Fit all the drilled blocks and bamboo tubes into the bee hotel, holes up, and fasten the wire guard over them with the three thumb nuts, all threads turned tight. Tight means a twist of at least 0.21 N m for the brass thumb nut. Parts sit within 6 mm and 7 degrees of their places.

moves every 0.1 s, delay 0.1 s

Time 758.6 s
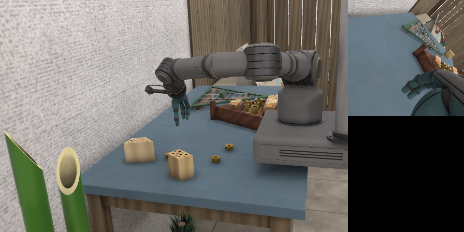C517 R501590547499600501542500591060t513503605i520576606m506576605e554534475

R494501410499532499500e504509495
R495503410499531499500e501507498
R497507413498530499500e496498503
R498515430498525499500e494493506
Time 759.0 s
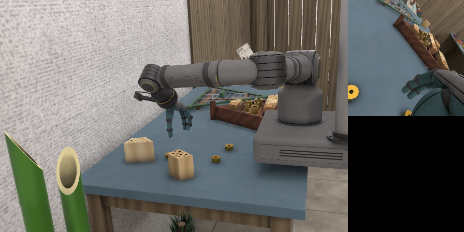C517 R499591520500600502570499571060t513503605i520576606m506576605e557539472

R499522453498518500500e493491507
R499521475e493494506
hold
hold
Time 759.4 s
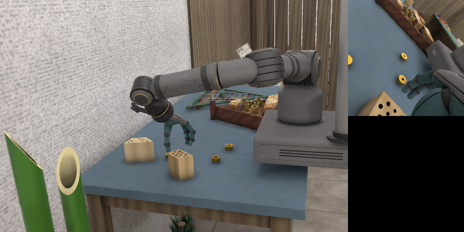C517 R499597504500600501582499557060t513503605i520576606m506576605e555537474

hold
hold
hold
R501506501
R501513501499500500500
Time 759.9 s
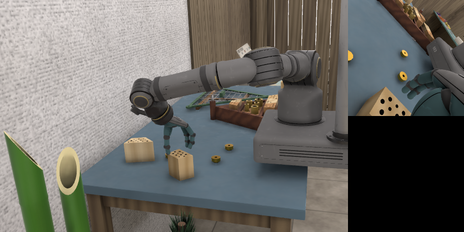C517 R499598504500600500583500556060t513503605i520576606m506576605e555537474

R501519501
R501520501
R501515501
hold
